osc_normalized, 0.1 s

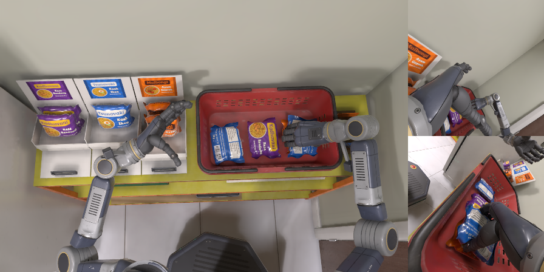R 577 -134 894, 15 4 -99, -26 97 0, 76, tips 16 -2 126, 21 88 125, 4 88 125, -12 86 121, -28 88 109. L 471 206 1109, 3 -99 14, -99 -5 -14, 96, tips 15 33 110, 21 -126 110, 4 -127 112, -12 -127 108, -30 -122 87. Base. Camera 221 106 2061, 26 5 -96, 21 -98 0

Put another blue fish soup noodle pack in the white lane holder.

[0.004, -0.004, 0.020, 0.000, 0.000, 0.000, -0.17, 0.001, 0.009, -0.003, 0.000, -0.008, 0.005, 0.000, -0.009, 0.000, 0.000, 0.000, 0.000, -0.001, -0.008, -0.001, 0.000, 0.000, 0.000, 0.000, 0.000, 0.000, -1.00, 0.000, 0.000, 0.000, 0.000, 0.000, 0.000, 0.000, 0.000, 0.000, 0.000, 0.000, 0.000, 0.000, 0.000, 0.000, 0.000, 0.000, 0.000]
